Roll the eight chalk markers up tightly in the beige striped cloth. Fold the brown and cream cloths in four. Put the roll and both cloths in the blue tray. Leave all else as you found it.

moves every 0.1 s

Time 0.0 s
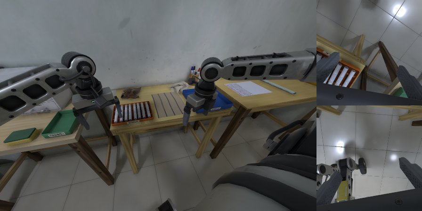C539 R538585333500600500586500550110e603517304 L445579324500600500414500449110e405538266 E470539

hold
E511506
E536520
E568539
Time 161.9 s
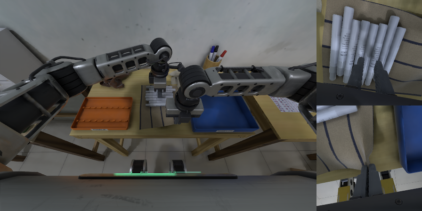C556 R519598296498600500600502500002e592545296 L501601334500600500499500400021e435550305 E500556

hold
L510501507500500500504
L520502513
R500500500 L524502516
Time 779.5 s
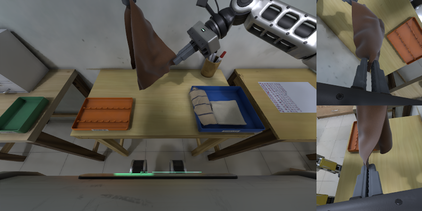C556 R514555335425564484480501598002e603534291 L481519342504599511423511437010e424488296 E500556

R511488502502504488500 L493504496497485496500
R510488502502505488500 L494505496497486496500
R510489501502505488500 L494506496497486496500
R510488501502504488500 L495506497497485496500
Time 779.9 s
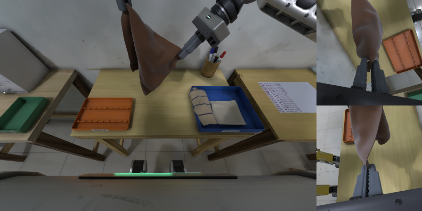C556 R520546331437577491486501599002e605522288 L479517335508599508441511420010e421485290 E500556

R509488501502504488500 L496506497498485496500
R508488501502505488500 L497506497497486496500
R507488500501504487500 L498507497497486496500
R507488500501503487500 L499507497496487497500
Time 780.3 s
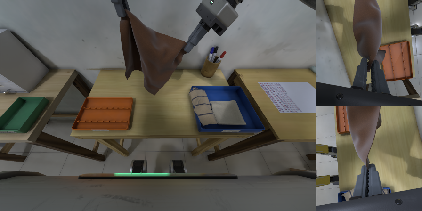C556 R523541332452588496492500600002e603515289 L478520334512599507460511409009e417487289 E500556

R506489500501502487500 L499508497496488497500
R506489500500502487500 L499508497496488497500
R506488500500502487500 L498509498496487497500
R506488500500502488500e488479503 L499510498496487497500
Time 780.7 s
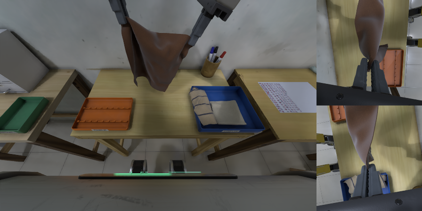C556 R526536332469595498495501600002e599508292 L478524333515599503478506403009e415488289 E500556

R505488500501503488500e487479503 L499511498496488497500
R505487500501503487500 L499511498496488497500
R504488500500502487500 L499511498496488497500
R504489500500502488500 L500510498497488497500
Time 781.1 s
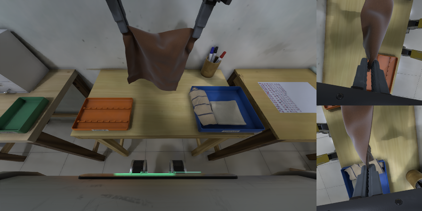C556 R528531332487599499499501600002e592500293 L477529332519598500496501400009e412491289 E500556

R502493500 L500506499498493498500
R501497500501501497500 L500502500
L500500500500500500500
R500500500500500500500 L500500500
